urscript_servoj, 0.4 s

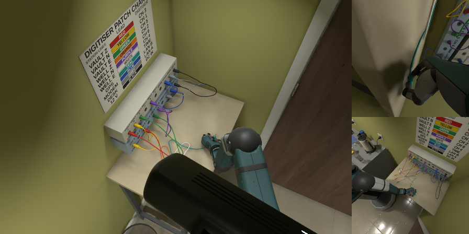R joints -37 62 109 -57 -70, 565 345 855, 85 -7 -52, 8 100 0, 3, tips 18 33 106, 19 57 108, 6 45 63. Torso joints 713. Base. Camera -100 179 2004, 49 29 -82, 45 -89 -4
servoj([-0.6426, 1.0843, 1.9019, -0.9869, -1.2171])
rq_move(247)
set_thumb([0.018, 0.033, 0.106])
set_index([0.019, 0.057, 0.108])
set_middle([0.006, 0.045, 0.063])
set_torso([0.713])
set_base([0.000, 0.000, 0.0000])

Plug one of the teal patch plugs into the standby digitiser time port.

servoj([-0.6205, 1.0667, 1.8816, -0.9325, -1.2202])
rq_move(255)
set_thumb([0.019, 0.046, 0.100])
set_index([0.021, 0.044, 0.100])
set_middle([0.006, 0.046, 0.062])
set_base([0.000, 0.000, -0.0001])
